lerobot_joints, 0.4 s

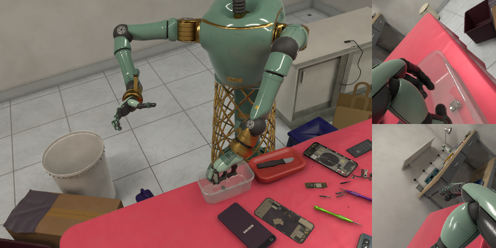R joints 109 70 37 111 106 -44 -104, 480 -197 914, 46 88 14, 88 -47 0, 81, tips 13 -24 96, 18 103 96, 3 103 97. L joints 115 1 12 76 -118 14 83, 510 66 742, 3 -2 -100, -76 65 -3, 16, tips 14 -19 91, 14 -58 92, 5 -36 61. Torso joints 553. Camera 1122 275 1524, -68 -34 -65, -36 93 -10
{"right_j1.pos": 109.1, "right_j2.pos": 69.8, "right_j3.pos": 37.3, "right_j4.pos": 111.0, "right_j5.pos": 105.7, "right_j6.pos": -43.6, "right_j7.pos": -103.7, "right_grip.pos": 100, "right_thumb_x.pos": 12.7, "right_thumb_y.pos": -24.0, "right_thumb_z.pos": 95.7, "right_index_x.pos": 17.6, "right_index_y.pos": 102.9, "right_index_z.pos": 96.0, "right_middle_x.pos": 3.3, "right_middle_y.pos": 102.9, "right_middle_z.pos": 96.9, "left_j1.pos": 114.5, "left_j2.pos": 0.5, "left_j3.pos": 11.8, "left_j4.pos": 76.5, "left_j5.pos": -118.2, "left_j6.pos": 14.0, "left_j7.pos": 83.4, "left_grip.pos": 20, "left_thumb_x.pos": 13.8, "left_thumb_y.pos": -18.7, "left_thumb_z.pos": 90.8, "left_index_x.pos": 14.2, "left_index_y.pos": -57.9, "left_index_z.pos": 91.5, "left_middle_x.pos": 5.4, "left_middle_y.pos": -36.3, "left_middle_z.pos": 61.3, "t1.pos": 552.7}

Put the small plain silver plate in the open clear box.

{"right_j1.pos": 109.1, "right_j2.pos": 69.6, "right_j3.pos": 37.3, "right_j4.pos": 111.1, "right_j5.pos": 106.0, "right_j6.pos": -43.5, "right_j7.pos": -104.1, "right_grip.pos": 100, "right_thumb_x.pos": 12.7, "right_thumb_y.pos": -24.2, "right_thumb_z.pos": 95.6, "right_index_x.pos": 17.5, "right_index_y.pos": 102.7, "right_index_z.pos": 96.2, "right_middle_x.pos": 3.3, "right_middle_y.pos": 102.7, "right_middle_z.pos": 96.9, "left_j1.pos": 127.9, "left_j2.pos": 8.3, "left_j3.pos": 14.2, "left_j4.pos": 90.0, "left_j5.pos": -114.3, "left_j6.pos": 8.9, "left_j7.pos": 77.3, "left_grip.pos": 18, "left_thumb_x.pos": 13.7, "left_thumb_y.pos": -20.5, "left_thumb_z.pos": 90.0, "left_index_x.pos": 13.8, "left_index_y.pos": -58.6, "left_index_z.pos": 91.4, "left_middle_x.pos": 5.4, "left_middle_y.pos": -36.4, "left_middle_z.pos": 61.5, "t1.pos": 552.7}
